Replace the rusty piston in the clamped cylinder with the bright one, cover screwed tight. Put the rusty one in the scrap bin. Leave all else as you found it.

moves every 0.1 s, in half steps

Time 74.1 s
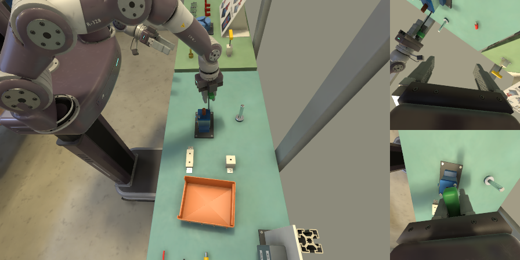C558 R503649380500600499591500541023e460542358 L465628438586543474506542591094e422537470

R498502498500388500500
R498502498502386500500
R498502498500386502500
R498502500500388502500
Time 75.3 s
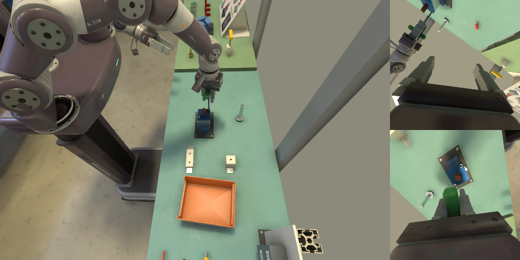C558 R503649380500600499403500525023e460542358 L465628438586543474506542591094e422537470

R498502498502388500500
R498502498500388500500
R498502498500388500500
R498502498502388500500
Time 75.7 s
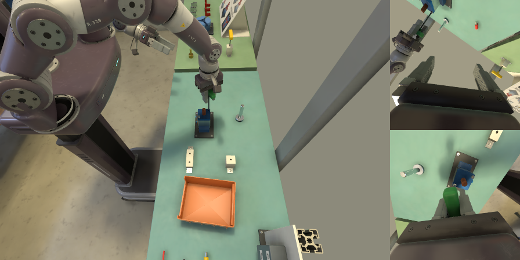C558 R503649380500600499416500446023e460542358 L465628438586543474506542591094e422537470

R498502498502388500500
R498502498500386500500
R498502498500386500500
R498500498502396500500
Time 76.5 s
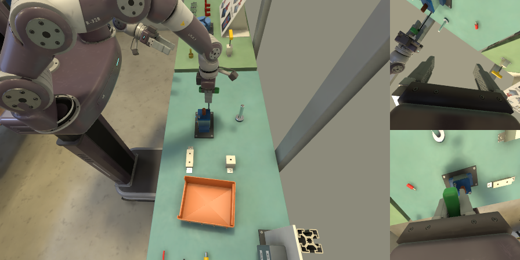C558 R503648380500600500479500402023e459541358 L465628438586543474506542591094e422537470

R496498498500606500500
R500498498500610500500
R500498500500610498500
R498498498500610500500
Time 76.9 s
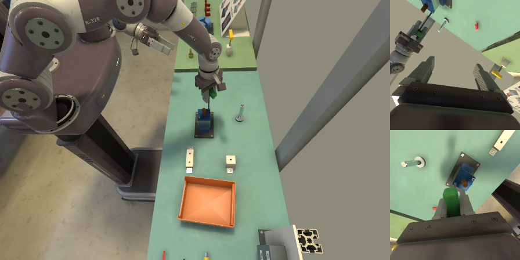C558 R503648380500600500414500449023e459541358 L465628438586543474506542591094e422537470

R498498498500610500500
R498498498500610500500
R498498498500610500500
R498498498500608500500
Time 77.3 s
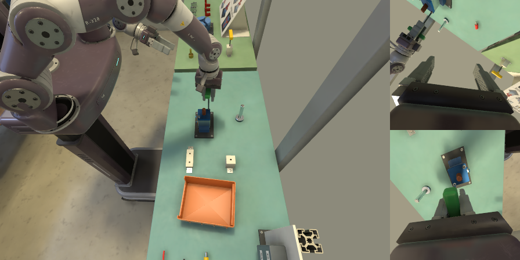C558 R503648380500600500404500528023e459541358 L465628438586543474506542591094e421537470

R500498498500610500500
R498498498500610500500
R498498498500610500500
R498498498500610500500
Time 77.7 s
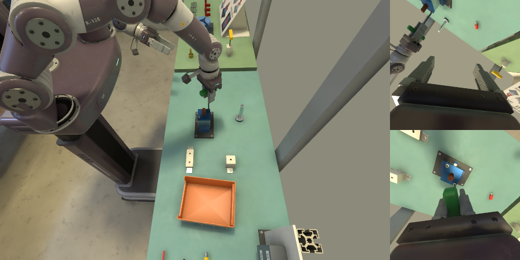C558 R503648380500600500455500589023e459541358 L465628438586543474506542591094e421537470

R498498498500610500500
R498498496500610500500
R498498496500610498500
R498498496500610498500
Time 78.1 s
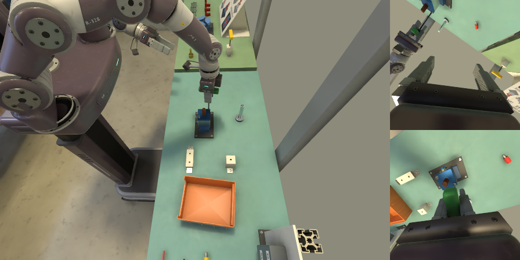C558 R503648380500600500535500594023e459541357 L465628438586543474506542591094e421537470

R498498498500610500500
R498498498500610500500
R498498498500610500500
R498498498500610498500
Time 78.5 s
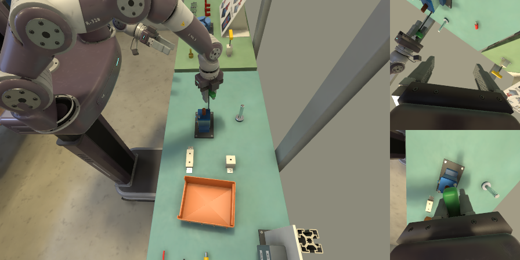C558 R503648380500600500588500548023e459541357 L465628438586543474506542591094e421537470

R498498498500610498500
R496498498500610500500
R496498498500610500500
R498498498500602498500
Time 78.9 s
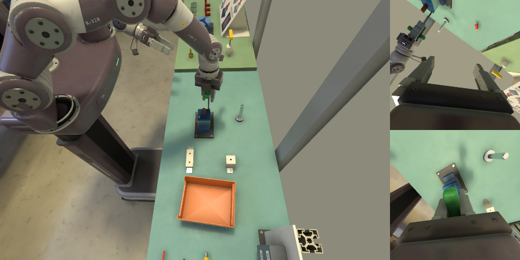C558 R503648380500600500591500459023e459541358 L465628438586543474506542591094e421537470

R498504498500564498500
R498508498
R498508498500504500500
R498502498
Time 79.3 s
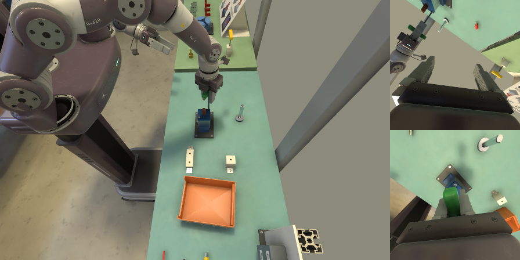C558 R503649380500600499582500442023e459542358 L465628438586543474506542591094e422537470

hold
hold
R498502498500454500500
R498502498500408500500
R498502498502390502500
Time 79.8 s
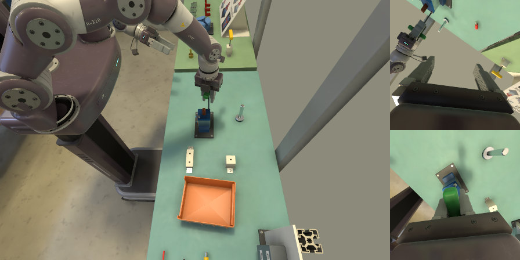C558 R503649380500600499596499471023e459542358 L465628438586543474506542591094e422537470

R498502498502388502500
R498502498500388500500
R498502498500388500500
R498502498500388500500
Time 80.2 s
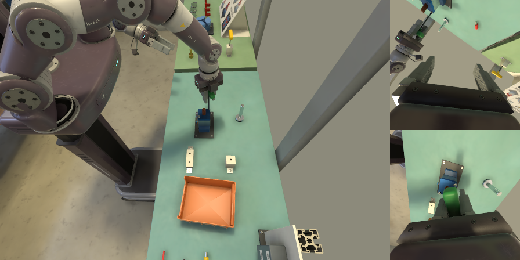C558 R503649380500600499587500550023e459542358 L465628438586543474506542591094e422537470

R498502498500386502500
R498502498500388502500
R498502500502388502500
R498502500502388500500
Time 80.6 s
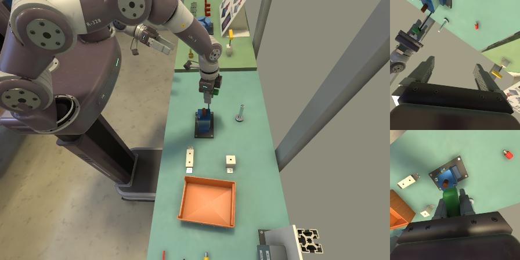C558 R503649380500600500522500598023e460542358 L465628438586543474506542591094e422537470

R498502500500388500500
R498502500500388500500
R498502500502388500500
R498502498502386500500
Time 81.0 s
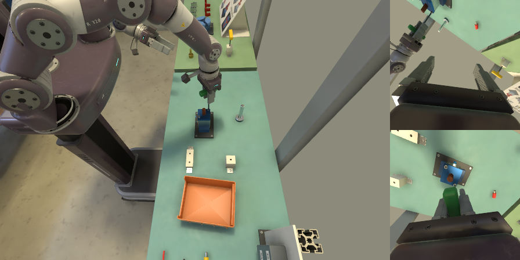C558 R503649380500600499444501583023e460542358 L465628438586543474506542591094e422537470

R498502498502386500500
R498502500500388500500
R498502500500388500500
R498502500500388500500
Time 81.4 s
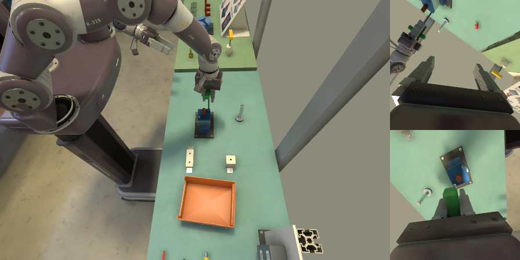C558 R503649380500600499401500515023e459542358 L465628438586543474506542591094e422537470

R498502498502388500500
R498502498502388500500
R498502498502388502500
R498502500500388500500
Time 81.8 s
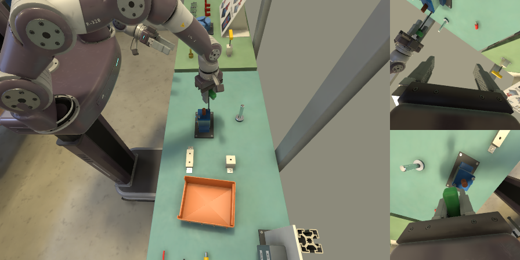C558 R503649380500600500422500438023e460542358 L465628438586543474506542591094e422537470

R496502500500388500500
R498502498502388500500
R498500498502394502500
R498496498502432500500
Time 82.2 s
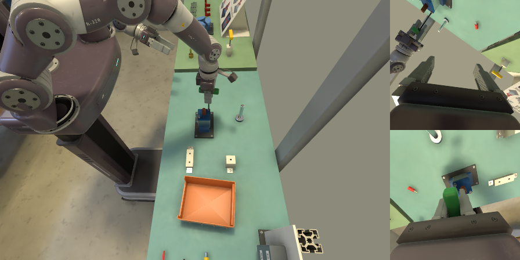C558 R503649380500600499490499400023e459542358 L465628438586543474506542591094e422537470

R498490498502482500500
R498490500500540500500
R498492500500586500500
R496496498500606500500
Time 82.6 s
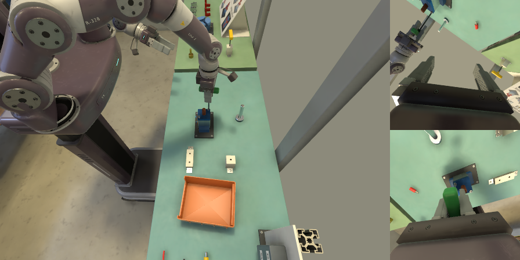C558 R503647380500600500469500405023e459541358 L465628438586543474506542591094e421537470

R498498498500610500500
R498500498500610498500
R498498498500610498500
R498498498500608500500
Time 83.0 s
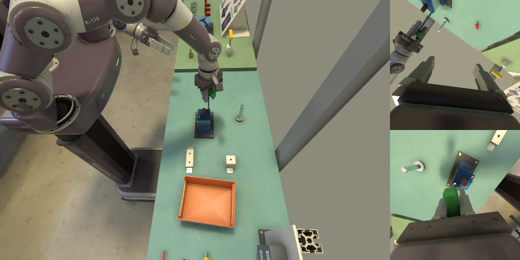C558 R503648380500600500409500458023e459541358 L465628438586543474506542591094e422537470

R500498498500608500500
R500498498500610500500
R498498498500610500500
R498498498500610500500
